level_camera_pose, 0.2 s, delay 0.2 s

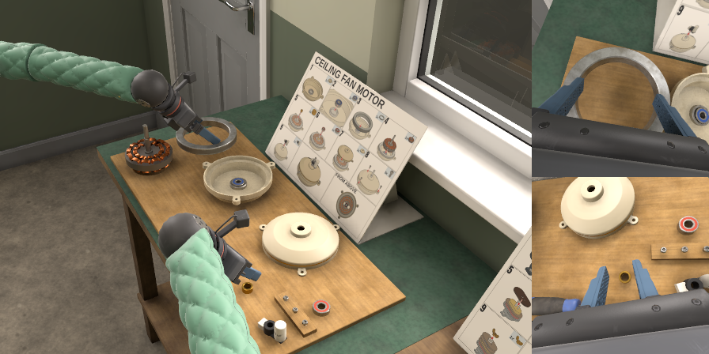R -40 864 862, 48 77 42, 66 -1 -75, 37. L -160 857 1364, 57 76 31, 48 0 -88, 105. Base. Camera 936, 0 60 80, 100 0 0
R490716465548577542566499425037 L460714591557576531548500412105 B500500500

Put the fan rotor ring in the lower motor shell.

L471708571560576525538500407110
